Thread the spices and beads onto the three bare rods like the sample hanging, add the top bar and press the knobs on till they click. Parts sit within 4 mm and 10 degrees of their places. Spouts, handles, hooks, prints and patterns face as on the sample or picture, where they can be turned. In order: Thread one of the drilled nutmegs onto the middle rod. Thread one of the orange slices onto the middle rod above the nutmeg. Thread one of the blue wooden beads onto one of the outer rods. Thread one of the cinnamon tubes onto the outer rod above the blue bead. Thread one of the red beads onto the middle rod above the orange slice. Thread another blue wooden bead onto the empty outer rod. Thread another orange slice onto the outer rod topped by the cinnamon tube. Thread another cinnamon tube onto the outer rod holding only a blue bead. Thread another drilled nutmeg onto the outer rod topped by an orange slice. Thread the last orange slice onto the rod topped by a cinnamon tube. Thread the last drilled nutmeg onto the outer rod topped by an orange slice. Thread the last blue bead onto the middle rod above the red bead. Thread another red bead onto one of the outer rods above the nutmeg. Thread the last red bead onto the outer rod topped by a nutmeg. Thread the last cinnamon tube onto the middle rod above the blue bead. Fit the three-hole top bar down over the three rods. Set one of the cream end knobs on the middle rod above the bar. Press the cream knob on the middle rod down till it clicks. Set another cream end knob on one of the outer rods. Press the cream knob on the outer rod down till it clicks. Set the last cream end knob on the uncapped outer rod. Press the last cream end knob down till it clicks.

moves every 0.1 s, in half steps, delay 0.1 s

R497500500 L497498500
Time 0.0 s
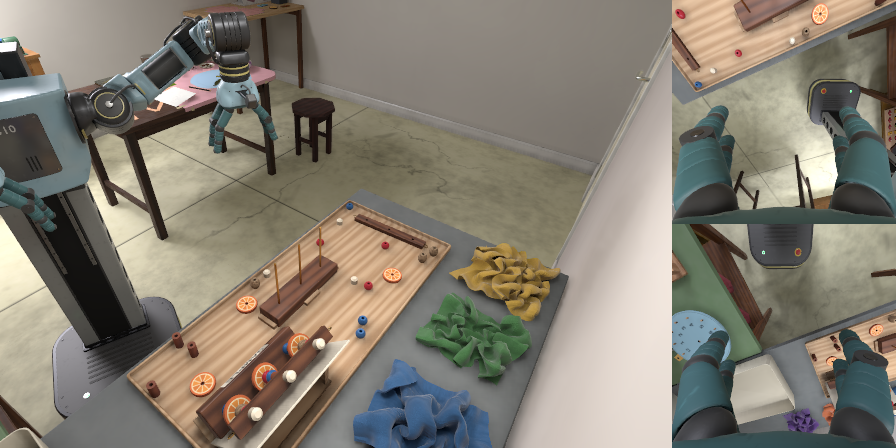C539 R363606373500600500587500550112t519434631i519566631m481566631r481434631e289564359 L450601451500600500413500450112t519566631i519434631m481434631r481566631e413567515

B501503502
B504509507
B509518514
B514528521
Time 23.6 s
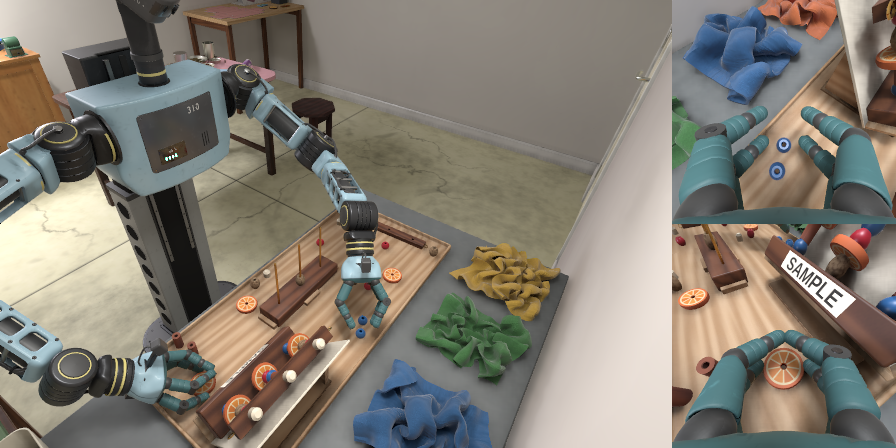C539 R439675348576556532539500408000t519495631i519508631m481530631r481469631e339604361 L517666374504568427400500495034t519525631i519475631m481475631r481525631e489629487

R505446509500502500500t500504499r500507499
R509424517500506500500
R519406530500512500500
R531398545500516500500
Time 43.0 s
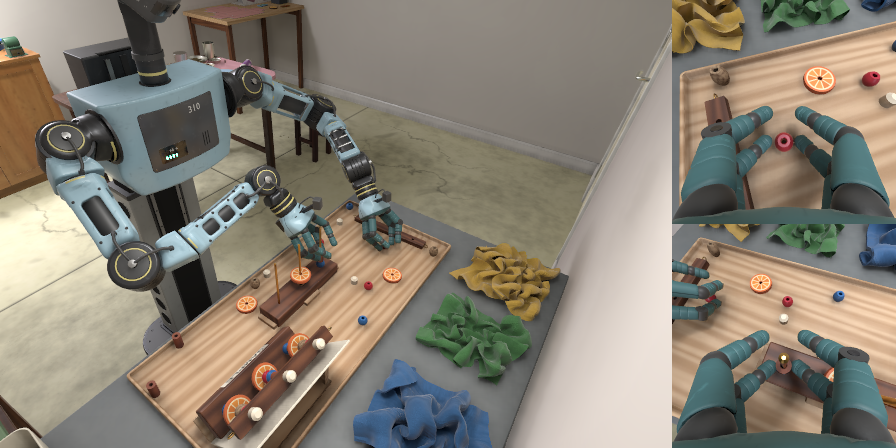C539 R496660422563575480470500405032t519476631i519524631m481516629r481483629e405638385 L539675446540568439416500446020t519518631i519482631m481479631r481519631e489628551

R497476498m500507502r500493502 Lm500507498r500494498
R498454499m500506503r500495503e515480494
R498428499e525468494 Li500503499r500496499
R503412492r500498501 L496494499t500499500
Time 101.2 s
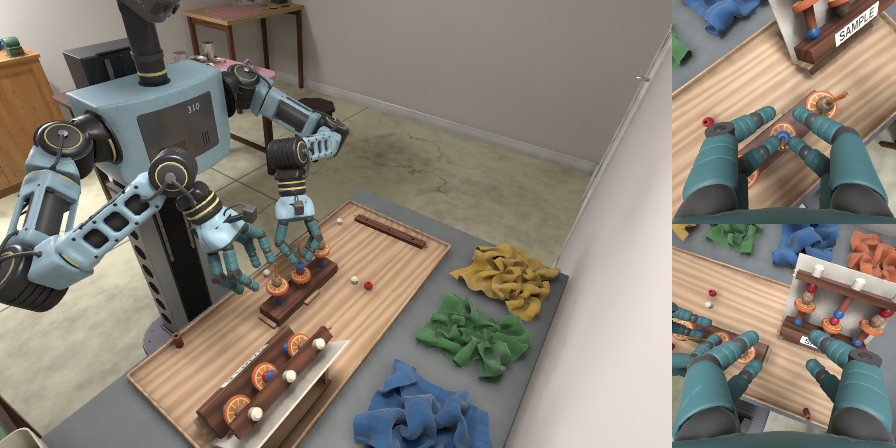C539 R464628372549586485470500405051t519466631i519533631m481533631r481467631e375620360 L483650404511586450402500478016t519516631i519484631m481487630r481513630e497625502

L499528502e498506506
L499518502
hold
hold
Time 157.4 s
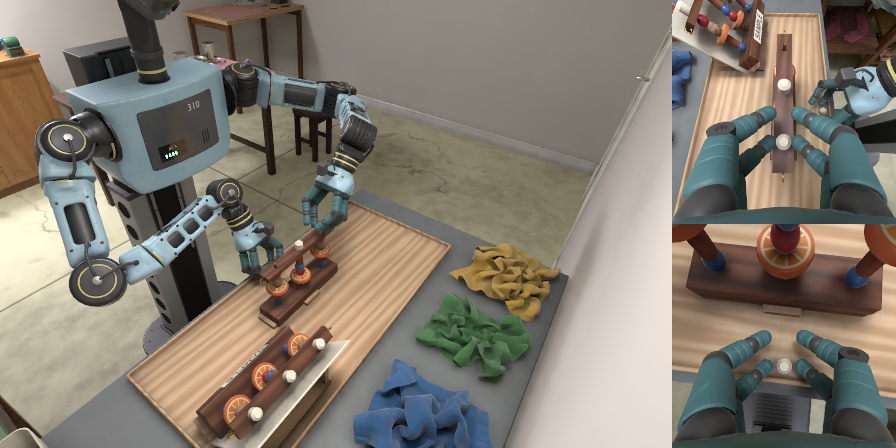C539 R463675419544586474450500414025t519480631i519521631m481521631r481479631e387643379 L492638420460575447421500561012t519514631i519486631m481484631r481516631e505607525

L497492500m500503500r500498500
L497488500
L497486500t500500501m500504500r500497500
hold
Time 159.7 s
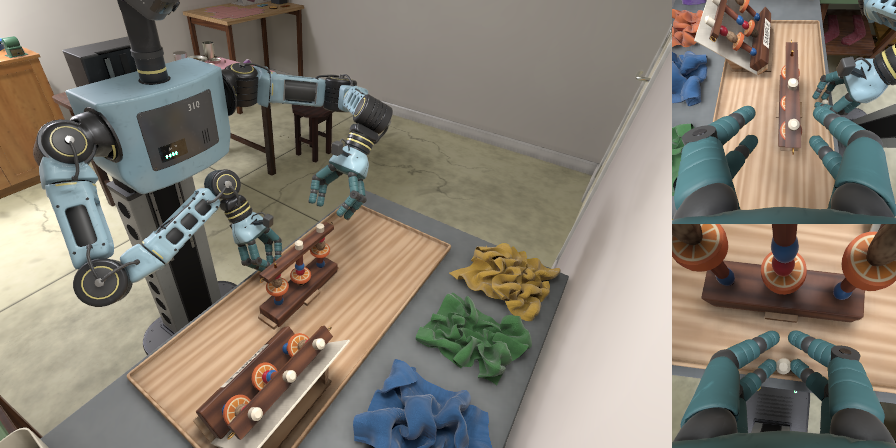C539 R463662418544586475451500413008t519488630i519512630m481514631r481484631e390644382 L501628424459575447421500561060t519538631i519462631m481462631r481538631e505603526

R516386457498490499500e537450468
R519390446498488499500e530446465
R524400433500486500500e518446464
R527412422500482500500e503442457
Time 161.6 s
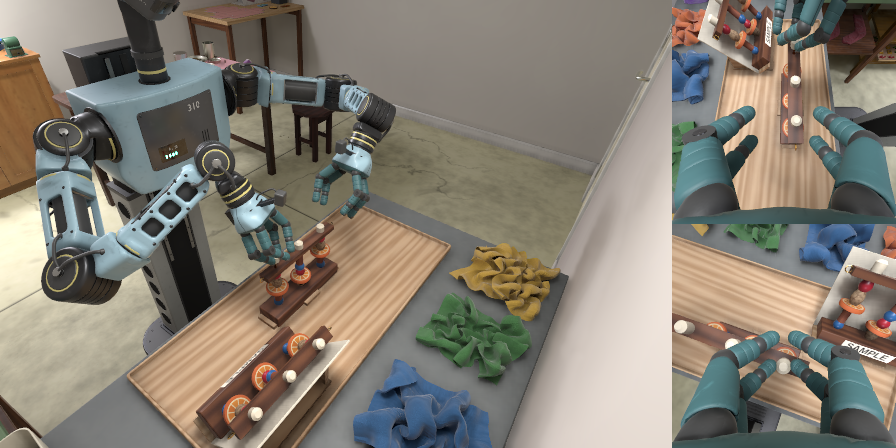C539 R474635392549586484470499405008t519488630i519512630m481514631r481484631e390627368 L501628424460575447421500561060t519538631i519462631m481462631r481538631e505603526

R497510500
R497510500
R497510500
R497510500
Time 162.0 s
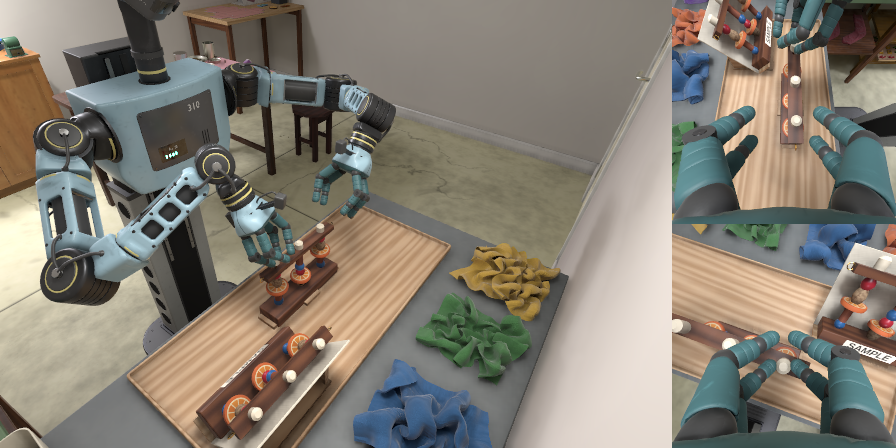C539 R474636392549586484470500405008t519488630i519512630m481514631r481484631e389628368 L501628424460575447421500561060t519538631i519462631m481462631r481538631e505603526

R497510500
hold
hold
hold
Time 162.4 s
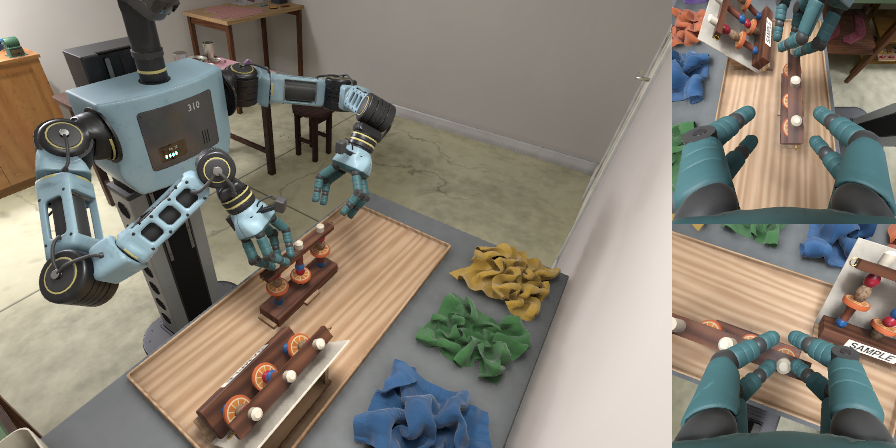C539 R474638392549586484470499405008t519488630i519512630m481515631r481484631e389629368 L501628424460575447421500561060t519538631i519462631m481462631r481538631e505603526

hold
Rt500497501i500502501m500498500r500502499
Rt500493501i500506501m500503500r500498500
R499500502t500491501i500509501m500506500r500495500
Ri500508501m500507500r500494500
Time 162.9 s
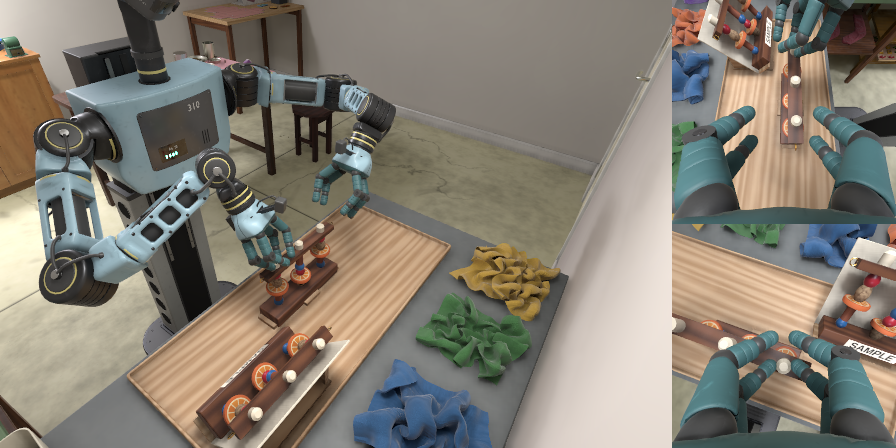C539 R474638392549586484470499405014t519484631i519515630m481516631r481483631e389629368 L501628424460575447421500561060t519538631i519462631m481462631r481538631e505603526

hold
Rm500503500r500498500
Rm500501500
hold
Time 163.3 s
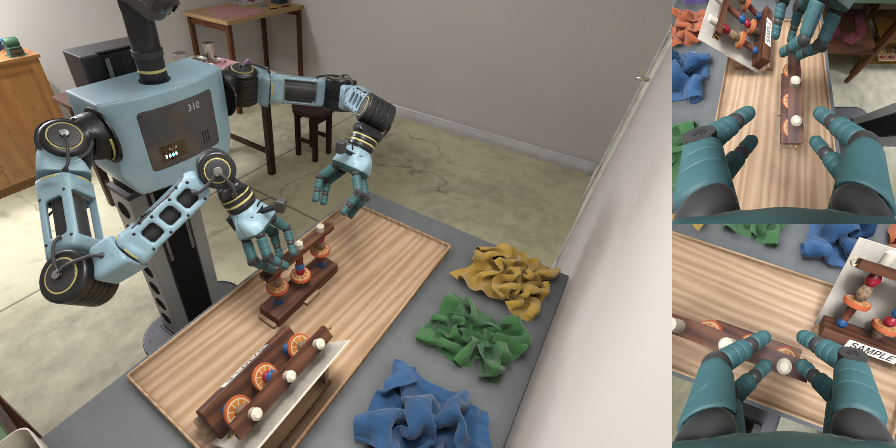C539 R474638392549586484470500405026t519479631i519521631m481522631r481478631e389629368 L501628424460575447421500561060t519538631i519462631m481462631r481538631e505603526

R497498500
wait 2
R497496500
R497492500
R499488502
R499480502
R497474500
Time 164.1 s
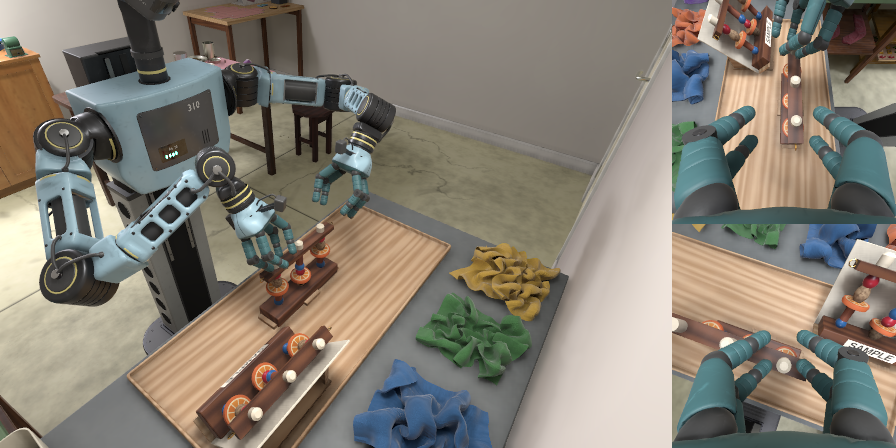C539 R474637392549586484470500405026t519479631i519521631m481522631r481478631e390628368 L501628424460575447421500561060t519538631i519462631m481462631r481538631e505603526

R495476491
R492484481
R490494474
R488506473
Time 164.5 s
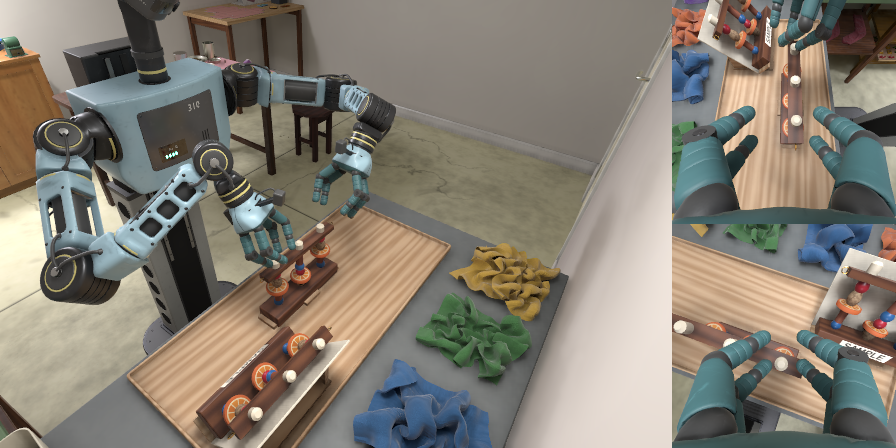C539 R473633389549586484470500405026t519479631i519521631m481522631r481478631e389627367 L501628424460575447421500561060t519538631i519462631m481462631r481538631e505603526

R490516480
R494522488
R495522494
R496526495500500500500
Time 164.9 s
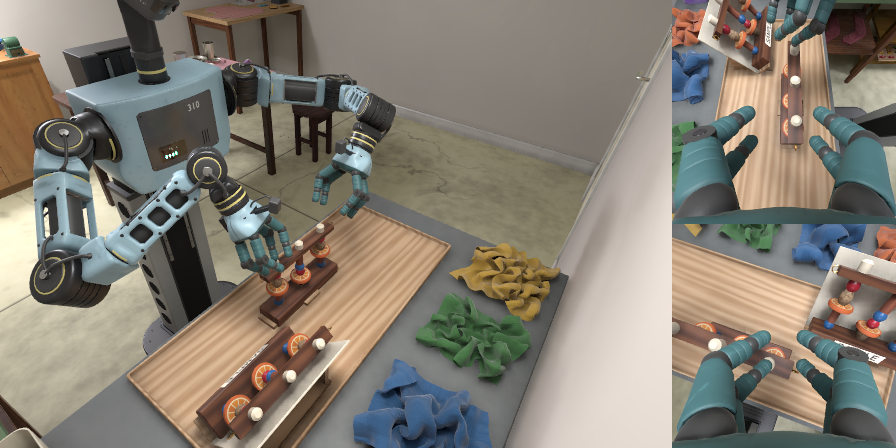C539 R472635386549586485470500405026t519479631i519521631m481522631r481478631e386627366 L501627424460575447421500561060t519538631i519462631m481462631r481538631e505603526

R495528494
R496528492
R496528492r500501502
hold
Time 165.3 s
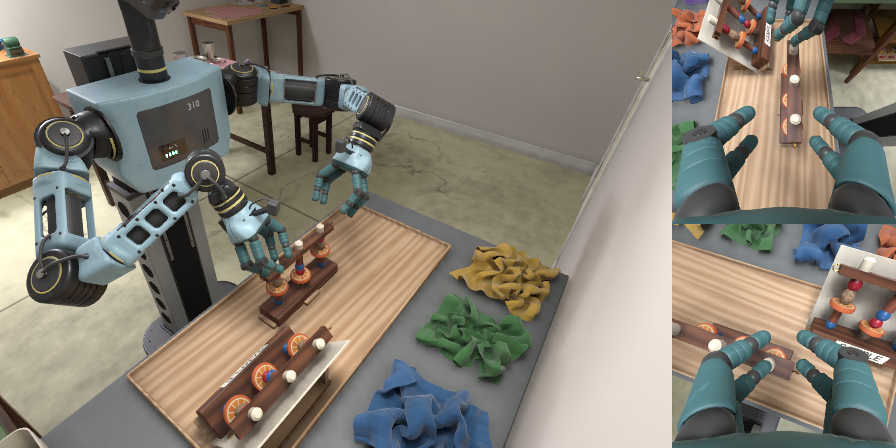C539 R472635386550585486470502405026t519479631i519521631m481522631r481477629e385628366 L501627425460575447421500561060t519538631i519462631m481462631r481538631e505603525

R497518498r500502503
R497508500
R499498504r500503503
R500490510r500502503 L498498499
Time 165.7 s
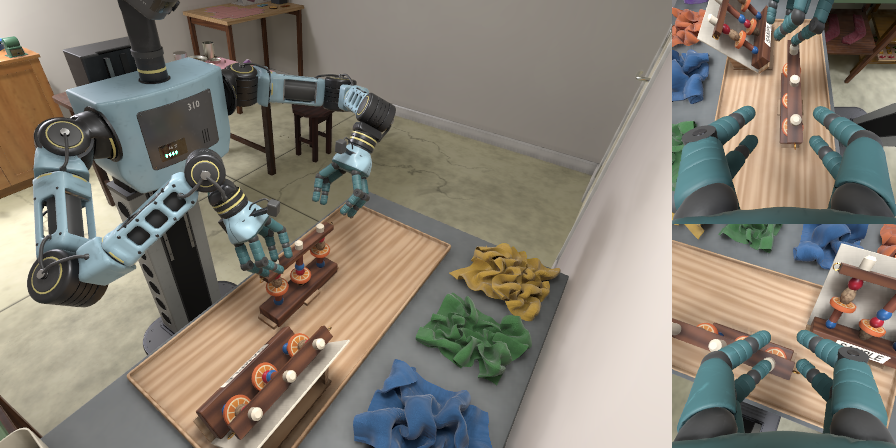C539 R472635386549586486470502405026t519479631i519521631m481522631r481478631e386628367 L501628424460575447421500561060t519538631i519462631m481462631r481538631e505603525

R504492521r500502502
R508496532
R507512531r500499499
R504524521
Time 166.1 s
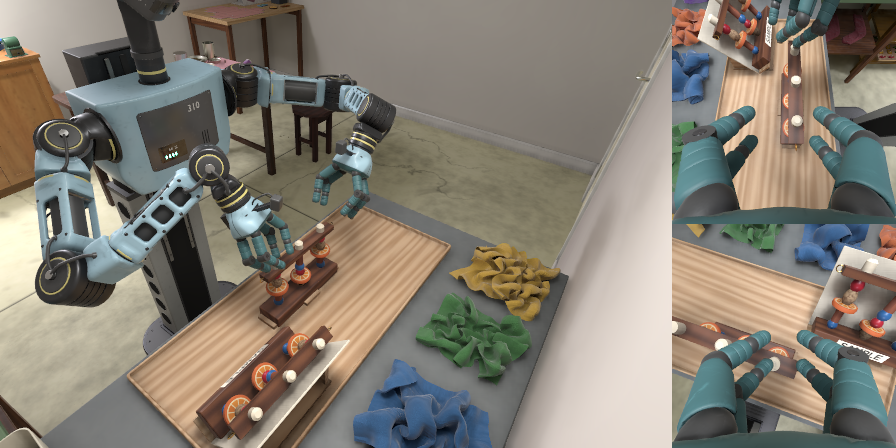C539 R473634390549586485470500405026t519479631i519521631m481522631r481480633e390628368 L501628424460575447421500561060t519538631i519462631m481462631r481538631e505603526

R500526510r500499498
R498518503
hold
hold
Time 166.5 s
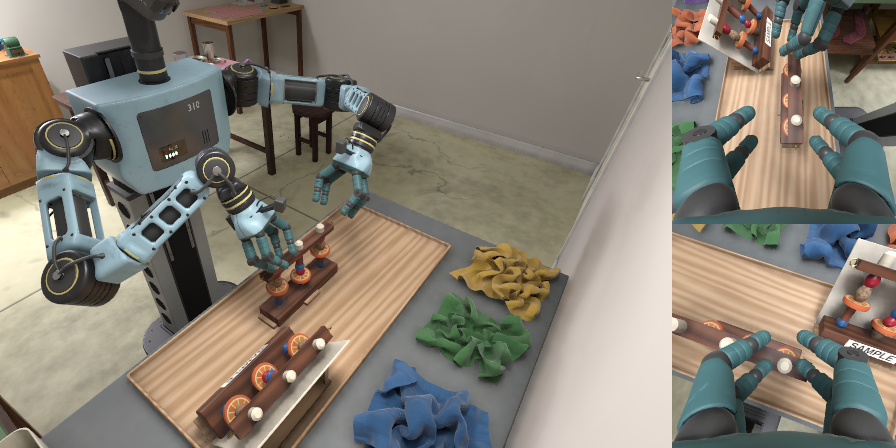C539 R474638392549586484470500405026t519479631i519521631m481522631r481479631e389630369 L501627424460575447421500561060t519538631i519462631m481462631r481538631e505603526

hold
R498500499t500505500i500495500m500495500r500505500
R498500499500498500500
Ri500495500m500495500
R497498500500500500500t500504500i500496500m500495500r500504500
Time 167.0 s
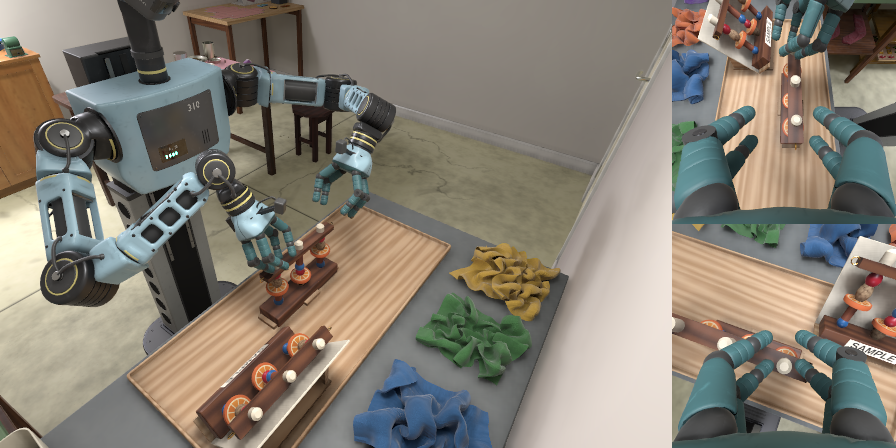C539 R474639391549586485471500404019t519483631i519518631m481518631r481482631e388630369 L501627424460575447421500561060t519538631i519462631m481462631r481538631e505603526

Rt500501499i500498499m500498499r500502499
Rt500501499i500498499m500498499r500502499
R500496500t500501499i500498499m500498499r500503499e501492496
R500492500t500501501
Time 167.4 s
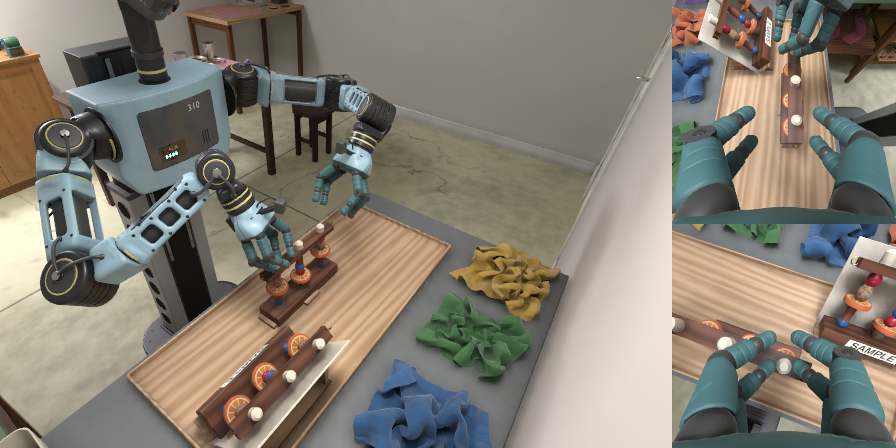C539 R474638391549586485470500405013t519485630i519514630m481516631r481484631e389629368 L501627424460575447421500561060t519538631i519462631m481462631r481538631e505603526

R497488500t500501501
R497486500
hold
Ri500499500m500498500
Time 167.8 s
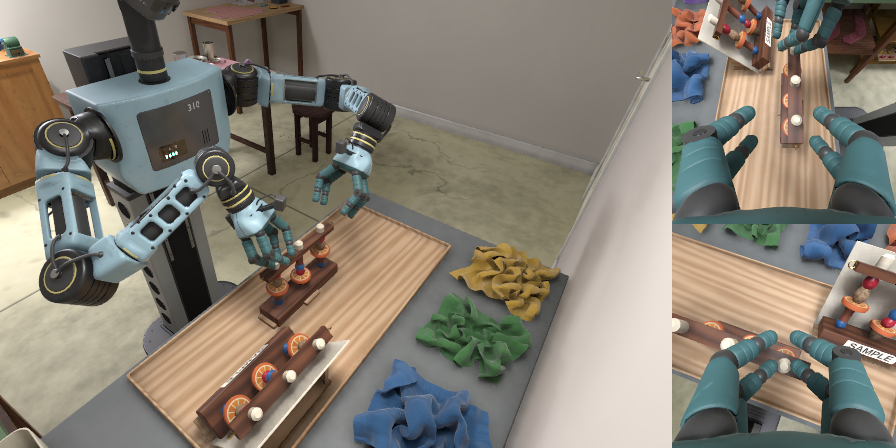C539 R474636391549586485470500405012t519486631i519514630m481515630r481486630e389628368 L501627424460575447421500561060t519538631i519462631m481462631r481538631e505603526

Rr500501500
Ri500502501m500502501r500498501
Rt500502499i500500501m500499500r500501500
Rt500493500i500508501m500507501r500493501
Rt500481500i500519500m500518500r500481500
Rt500476500i500523500m500523500r500477500
Rt500482500m500519500r500481500
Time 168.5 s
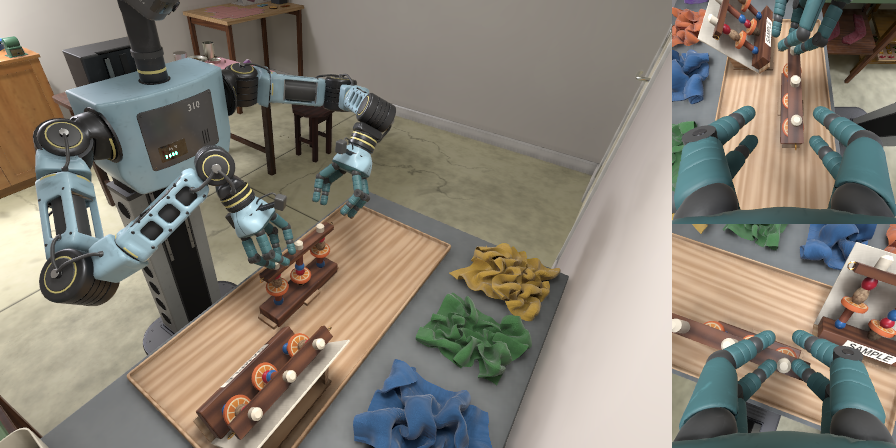C539 R474636391549586485470500405032t519475631i519523631m481523631r481477631e389628368 L501628424460575447421500561060t519538631i519462631m481462631r481538631e505603526

Ri500511500
hold
hold
hold
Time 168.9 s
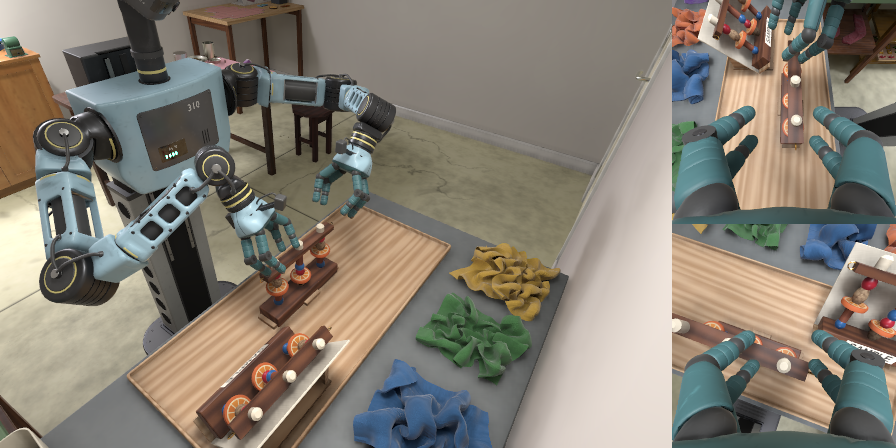C539 R474636391549586485470500405059t519462631i519538631m481538631r481462631e389628368 L501628424460575447421500561060t519538631i519462631m481462631r481538631e505603526

R497498500
R497496500
R497492500
R499484502
R497472500
R496452489e513472490
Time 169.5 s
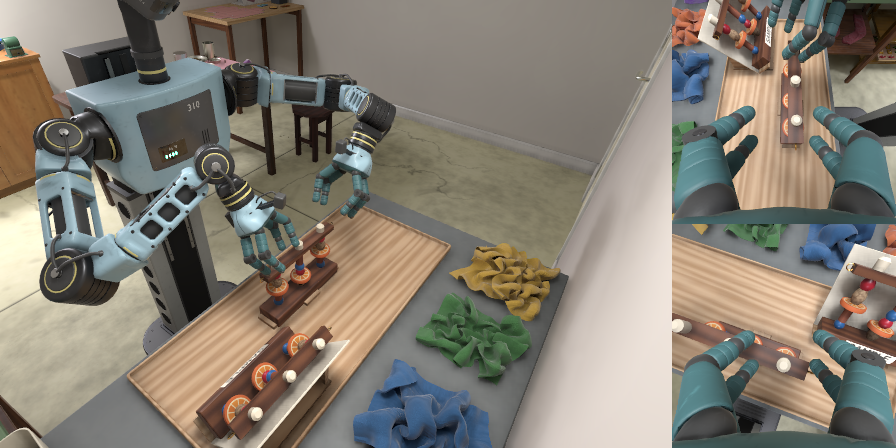C539 R474635391549586485470500405059t519462631i519538631m481538631r481462631e390627368 L501628424460575447421500561060t519538631i519462631m481462631r481538631e505603526

R493432477e506448476
R491424465e497426468
R489426459e491430470
R491442463e486444476
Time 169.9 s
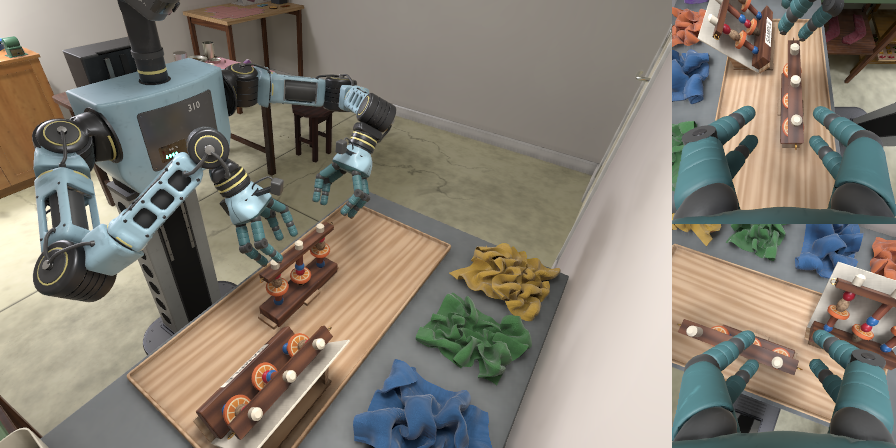C539 R473623387549586485470500405060t519462631i519538631m481538631r481462631e390616363 L501628424460575447421500561060t519538631i519462631m481462631r481538631e505603526

R492458471e484456482
R495474484e489472489
R496486492
hold
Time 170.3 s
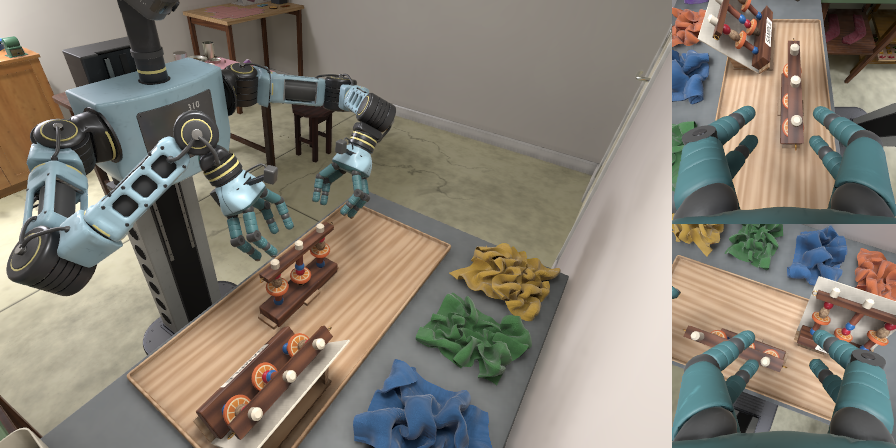C539 R472616382549586485470500405060t519462631i519538631m481538631r481462631e388610361 L501628424460575447421500561060t519538631i519462631m481462631r481538631e505603526

R498498499
hold
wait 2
L503496512t500510500i500490500m500490500r500510500
L512490527
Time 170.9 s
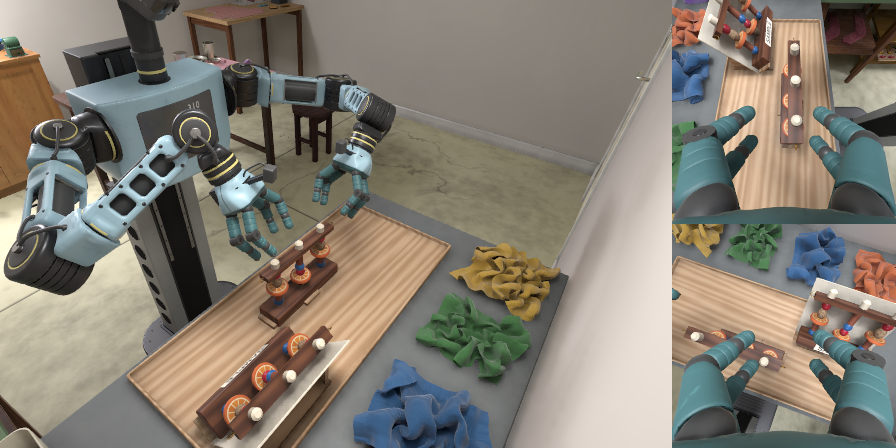C539 R472615381549586485470500405060t519462631i519538631m481538631r481462631e388610361 L501627424460575447421500561060t519538631i519462631m481462631r481538631e505603526

L526482551i500491500
L540474572
L551468591
L555464601e487482559
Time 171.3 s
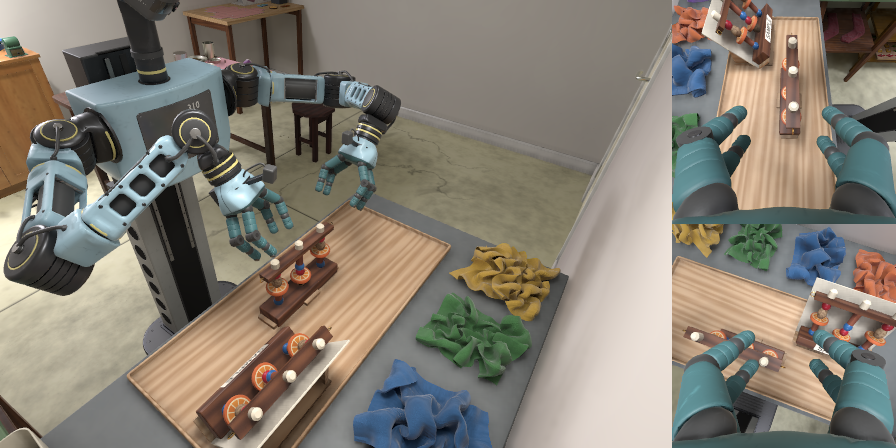C539 R472615381549586485470500405060t519462631i519538631m481538631r481462631e388610360 L507624434460575447420500561079t519548631i519453631m481452631r481547631e504602535

L554466600e485482555
L550468589e487484543
L539474571e491490528
L526482551e494494518
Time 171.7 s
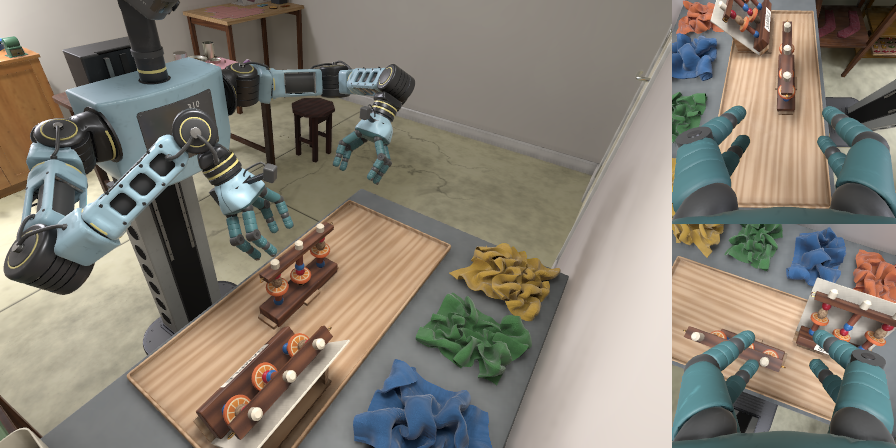C539 R472615382549586485470500405060t519462631i519538631m481538631r481462631e388610361 L518618453460575447420500561079t519548631i519452631m481452631r481547631e501599544

L515488529e497492510
L506494515e499498502
L502496507e501496498
Le502502494
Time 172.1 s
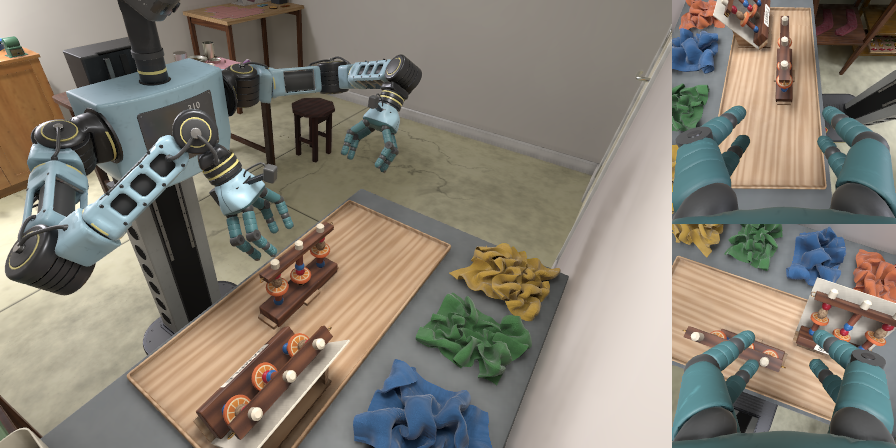C539 R472615382549586485470500405060t519462631i519538631m481538631r481462631e388610361 L520616457460575447421500561079t519548631i519452631m481452631r481547631e500598546

hold
hold
hold
hold
